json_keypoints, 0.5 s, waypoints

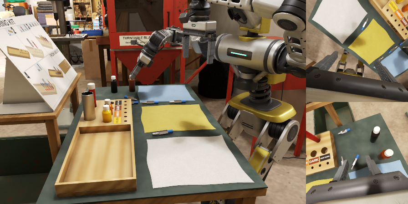R 373 -403 121, 49 -30 -82, -53 -85 0, 52. L 342 7 275, 0 0 -100, 0 -100 0, 110. Base. Camera 937 634 453, -51 -78 -37, -83 55 -1
{"right": {"points": [314.3, -366.6, 219.6, 391.8, -372.6, 121.4, 354.0, -433.5, 121.5]}, "left": {"points": [341.8, 7.0, 394.6, 341.9, -58.2, 274.7, 341.6, 71.8, 274.5]}, "base": [0.0, 0.0, 0.000]}

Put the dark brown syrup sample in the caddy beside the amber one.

{"right": {"points": [244.2, -438.8, 210.7, 320.5, -452.7, 112.4, 276.6, -509.4, 112.5]}, "left": {"points": [341.6, 7.0, 394.6, 341.8, -58.2, 274.7, 341.6, 71.8, 274.6]}, "base": [-0.2, 0.0, 0.000]}
